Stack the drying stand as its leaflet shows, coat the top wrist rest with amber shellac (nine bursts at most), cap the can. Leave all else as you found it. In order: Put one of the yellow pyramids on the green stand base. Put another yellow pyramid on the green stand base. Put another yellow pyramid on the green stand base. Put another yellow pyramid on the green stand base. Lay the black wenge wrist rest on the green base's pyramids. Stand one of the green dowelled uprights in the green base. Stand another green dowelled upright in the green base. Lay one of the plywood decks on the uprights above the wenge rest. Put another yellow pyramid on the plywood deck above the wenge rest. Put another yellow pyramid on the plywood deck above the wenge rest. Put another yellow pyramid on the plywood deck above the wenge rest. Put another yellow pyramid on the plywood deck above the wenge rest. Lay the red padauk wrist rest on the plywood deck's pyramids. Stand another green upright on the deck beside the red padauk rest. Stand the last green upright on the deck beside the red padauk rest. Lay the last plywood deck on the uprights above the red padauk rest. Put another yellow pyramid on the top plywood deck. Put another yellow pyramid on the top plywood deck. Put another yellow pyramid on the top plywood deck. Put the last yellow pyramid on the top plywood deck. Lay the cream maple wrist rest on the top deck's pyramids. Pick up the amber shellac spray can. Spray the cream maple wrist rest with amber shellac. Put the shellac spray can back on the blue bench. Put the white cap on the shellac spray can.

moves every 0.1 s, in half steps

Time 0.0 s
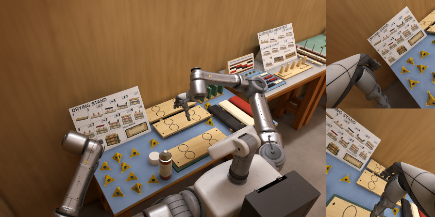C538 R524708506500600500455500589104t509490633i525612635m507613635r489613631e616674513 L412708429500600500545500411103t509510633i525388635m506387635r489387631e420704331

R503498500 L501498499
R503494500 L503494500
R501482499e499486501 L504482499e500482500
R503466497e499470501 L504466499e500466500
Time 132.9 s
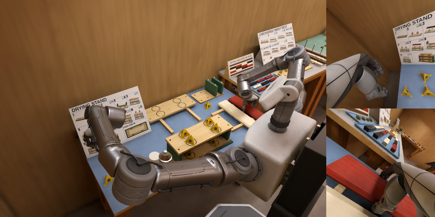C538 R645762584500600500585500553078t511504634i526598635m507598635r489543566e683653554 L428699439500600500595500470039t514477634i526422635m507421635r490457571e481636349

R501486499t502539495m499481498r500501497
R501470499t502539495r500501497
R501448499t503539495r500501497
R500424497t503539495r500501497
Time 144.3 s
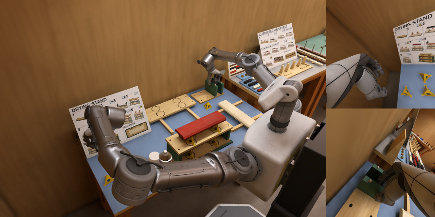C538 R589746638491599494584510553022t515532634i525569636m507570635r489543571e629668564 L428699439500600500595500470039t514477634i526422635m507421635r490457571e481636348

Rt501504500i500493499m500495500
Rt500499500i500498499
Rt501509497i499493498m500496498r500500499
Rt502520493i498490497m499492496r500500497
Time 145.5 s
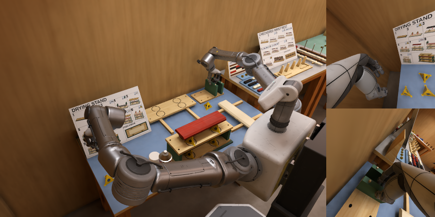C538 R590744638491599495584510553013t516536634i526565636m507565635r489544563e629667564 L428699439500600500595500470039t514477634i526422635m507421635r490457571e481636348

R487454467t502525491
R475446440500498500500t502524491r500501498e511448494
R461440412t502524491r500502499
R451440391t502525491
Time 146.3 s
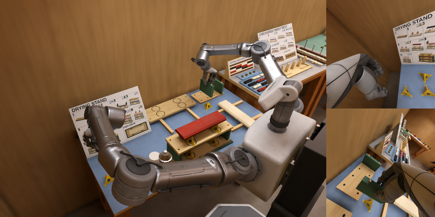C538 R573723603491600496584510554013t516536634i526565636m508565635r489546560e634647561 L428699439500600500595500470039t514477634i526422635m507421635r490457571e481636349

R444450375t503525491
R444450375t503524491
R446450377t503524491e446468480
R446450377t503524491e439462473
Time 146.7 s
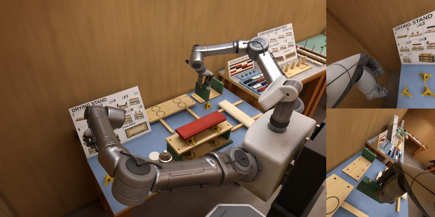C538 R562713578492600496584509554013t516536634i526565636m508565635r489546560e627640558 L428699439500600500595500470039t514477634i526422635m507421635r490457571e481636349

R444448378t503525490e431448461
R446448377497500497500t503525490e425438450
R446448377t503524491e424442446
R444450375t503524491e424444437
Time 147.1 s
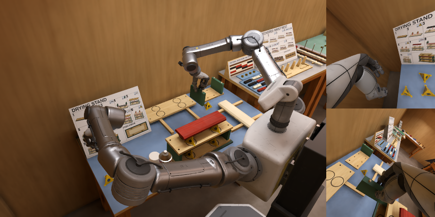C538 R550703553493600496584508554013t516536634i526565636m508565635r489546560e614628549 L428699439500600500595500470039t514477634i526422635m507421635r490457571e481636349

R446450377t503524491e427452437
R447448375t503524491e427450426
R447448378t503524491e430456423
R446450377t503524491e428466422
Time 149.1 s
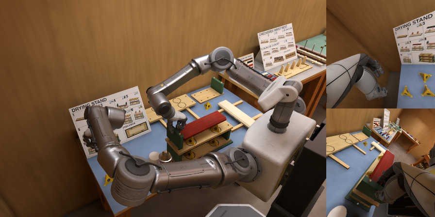C538 R514711475493600496584508553013t516536634i526565636m508565635r489546560e564626499 L428699439500600500595500470039t514477634i526422635m507421635r490457571e481636349

R503498500t503524491
Rt503524491
R504498501t503524491
R504498501t503524491
Rt503524491
Rt503524491
Rt503524491
Rt503524491
R501500499500504500500t503524491
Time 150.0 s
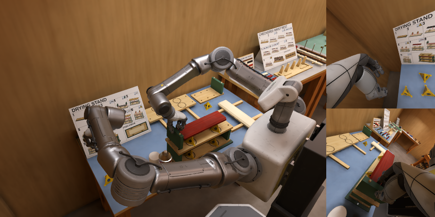C538 R514711475493600496584508553013t516536634i526565636m508565635r489546560e564626499 L428699439500600500595500470039t514477634i526422635m507421635r490457571e481636349

R501502499501506499500t503524491
R501508499t503524491
R503510500t503524491
R503512500t503524491
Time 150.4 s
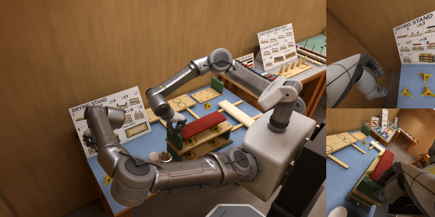C538 R514713475494600497586507551013t516536634i526565636m508565635r489546560e563628499 L428700439500600500595500470039t514477634i526422635m507421635r490457571e481636349

R506512500t503524491
R504512499t503524491
R503510500t503524491
R503506500t503524491
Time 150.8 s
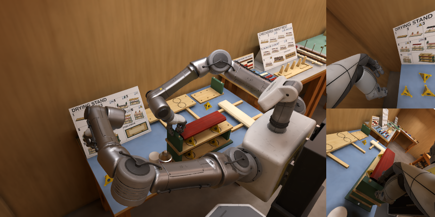C538 R514716475494600497586507551012t516536634i526565636m508565635r489546560e562629499 L428699439500600500595500470039t514477634i526422635m507421635r490457571e481636349

Rt504524491
Rt504524491
Rt504524491
R503498500t504524491
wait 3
Rt503521492i498488495m499490495
Rt501509497i499495498m499496498
Rt500499500i500501500m500501500
hold
Ri500501500
Rt500500499m500501500
Rt500498500i500502500m500502500
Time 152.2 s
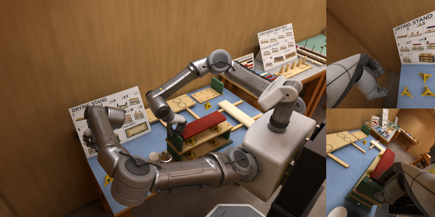C538 R514716475494600497586507551017t516534634i526567636m508568636r489546560e562629499 L428699439500600500595500470039t514477634i526422635m507421635r490457571e481636349

Rt499494500i500506500m500506500r500499502
Rt499493500i500507500m500506500r500499505
Rt499495500r500499507
Rt500498500r500499506
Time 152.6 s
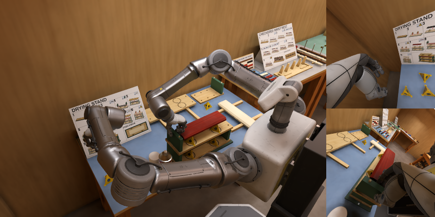C538 R514716475494600497586507551030t515527634i526574636m508574636r489545566e562629499 L428699439500600500595500470039t514477634i526422635m507421635r490457571e481636349

Ri499500500m499500500r500499505
Rr500499504
R503484500r500499503
R503464500
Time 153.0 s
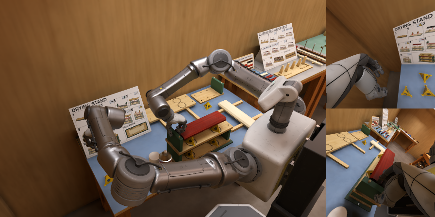C538 R514714475494600497586507551030t515527634i525574636m507574636r489544571e563629499 L428700439500600500595500470039t514477634i526422635m507421635r490457571e481636349

R508448511
R517446526
R534464560
R550488594
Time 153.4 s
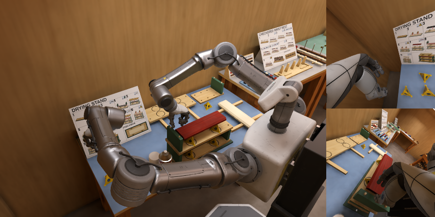C538 R518705484494600497586507551030t515527634i525574636m507574636r489543571e568623504 L428699439500600500595500470039t514477634i526422635m507421635r490457571e481636349

R563508618e553486580
R566516623500500497500e556490577
R566518623
R567520622503500497500
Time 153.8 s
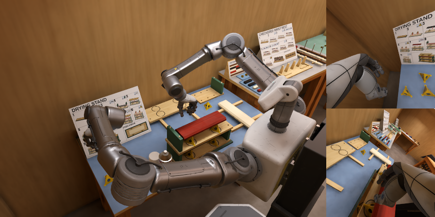C538 R531709509494600496585507551030t515527634i525574636m507574636r489543571e581620521 L428699439500600500595500470039t514477634i526422635m507421635r490457571e481636349

R566522623
R566524623503500497500
R566522623e562510557
R566522623e560510550
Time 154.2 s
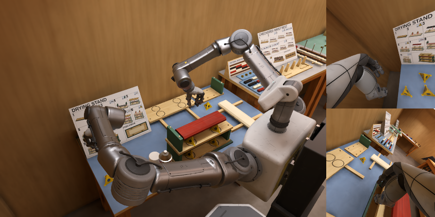C538 R544714534495600497586505552030t515527634i525574636m507574636r489543571e596621535 L428700439500600500595500470039t514477634i526422635m507421635r490457571e481636349

R564522622503498497500
R567522622
R566522623
R566522623
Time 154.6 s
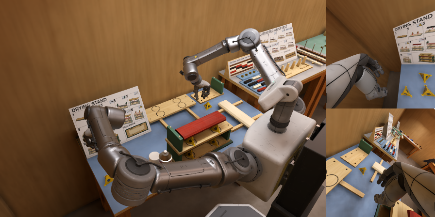C538 R557719559497600497585504552030t515527634i525574636m507574636r489543571e610624545 L428699439500600500595500470039t514477634i526422635m507421635r490457571e481636349

R564522622e558538544
R566522623503500497500e555542541
R567524625e546538533
R564524625504500499500e544540530
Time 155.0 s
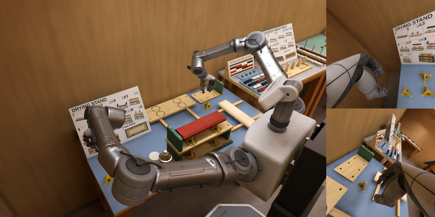C538 R571724585498600497585503552030t515527634i525574636m507574636r489543571e622631553 L428700439500600500595500470039t514477634i526422635m507421635r490457571e481636348

R564522625e545550531
R566522623
R566522623504500499500
R564522622
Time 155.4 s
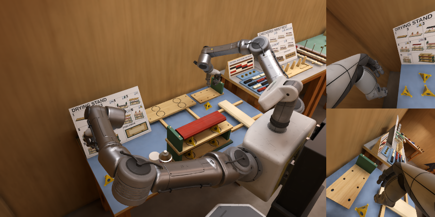C538 R584728610499600498585502552030t515527634i525574636m507574636r489543571e631640559 L428699439500600500595500470039t514477634i526422635m507421635r490457571e481636348

R563522623
R563522623
R561520616504498499500
R556520608
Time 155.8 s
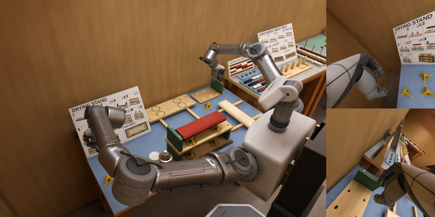C538 R597733635500600498585501553030t515527634i525574636m507574636r489543571e633651562 L428699439500600500595500470039t514477634i526422635m507421635r490457571e481636348

R545514585
R531510560
R514504531
R504500510
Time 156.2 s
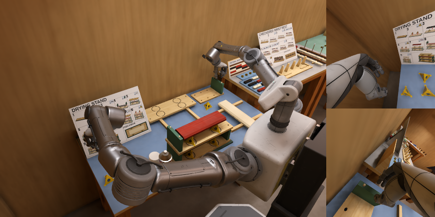C538 R603735646500600499585500553030t515527634i525574636m507574636r489543571e630659564 L428699439500600500595500470039t514477634i526422635m507421635r490457571e481636348

R500498500
hold
hold
R500516500
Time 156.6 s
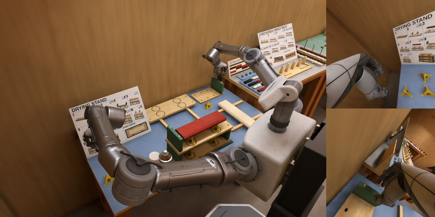C538 R602735646500600500585500553030t515527634i525574636m507574636r489543571e630659564 L428699439500600500595500470039t514477634i526422635m507421635r490457571e481636348

R500536500
R500548500
R500548500
R501530499
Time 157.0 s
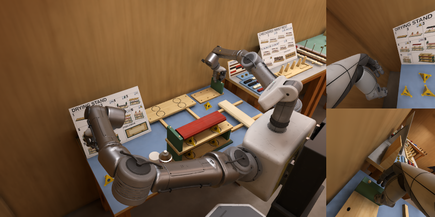C538 R602745646500600500585500553030t515527634i525574636m507574636r489543571e628665564 L428699439500600500595500470039t514477634i526422635m507421635r490457571e481636348

R503512497
hold
hold
R501498499500498500500
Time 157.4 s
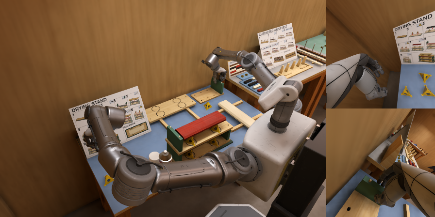C538 R602746646500600500585500553030t515527634i525574636m507574636r489543571e628666564 L428699439500600500595500470039t514477634i526422635m507421635r490457571e481636348

R501498499
Rt500502500i500496500m500497500
Rt501506501i500492500m500493500
Rt501509501i500490500m500490500
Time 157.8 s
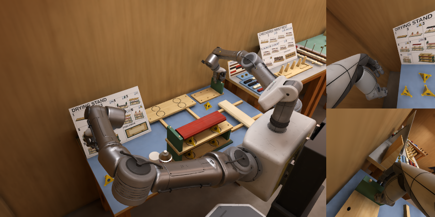C538 R602746646500600500584500554022t515531635i525568636m507569636r489543571e628666564 L428699439500600500595500470039t514477634i526422635m507421635r490457571e481636348

Rt502510500m500494500
Rt501505500i500495500m500494500
Rt501508497i499495498m500496498
Rt502518494i498490496m500492496r500500497
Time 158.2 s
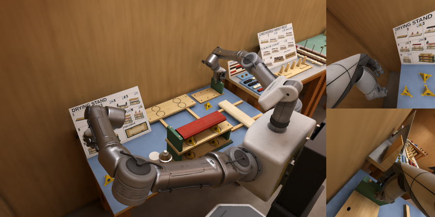C538 R602746646500600500584500554014t516534635i525564636m507564636r489543571e628666564 L428699439500600500595500470039t514477634i526422635m507421635r490457571e481636348

Rt503524491i498488495m499490494
Rt503525490i498488495r500500497
Rt503526490i498487495m499489495r500500497
Rt502525490r500500497
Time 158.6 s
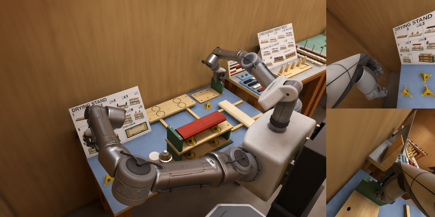C538 R602746646500600500584500554012t516536634i525564636m506564635r489544566e628666564 L428699439500600500595500470039t514477634i526422635m507421635r490457571e481636348

Rt502525491r500500497
R501492496t502525490r500501497
R501482496t502525490r500501497
R501470490t502525490r500501497
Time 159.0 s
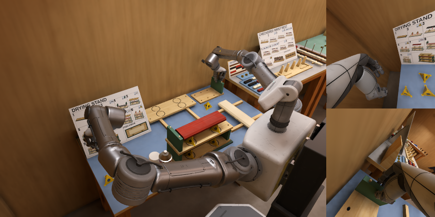C538 R602744646500600500584500554012t516536634i525564636m506564635r489544563e628665564 L428699439500600500595500470039t514477634i526422635m507421635r490457571e481636348

R499460473t502525490r500501498
R496454448t502525491
R493452417t502525491r500502499e534422489
R489454390t502525491
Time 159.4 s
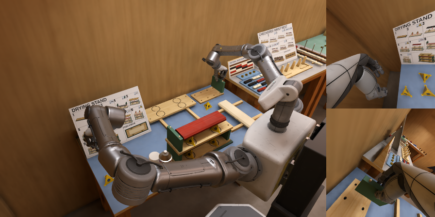C538 R601735634500600501584500554012t516536634i525564636m506564635r489546561e635653563 L428699439500600500595500470039t514477634i526422635m507421635r490457571e481636348

R488456374499502499500t502525490e544436485
R487458370t502525490e544456488
R487462370t502525490
R487464370497500497500t502525491
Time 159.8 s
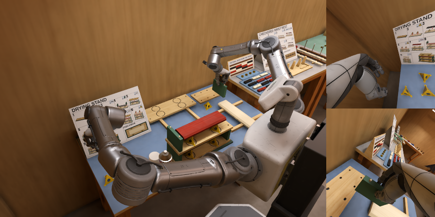C538 R598727607500600502585499553012t516536634i525564636m506564635r489547560e645640559 L428699439500600500595500470039t514477634i526422635m507421635r490457571e481636349

R487466370t501525491
R485464368t501525491
R487464367t501525491
R487464367t501525490e489468486
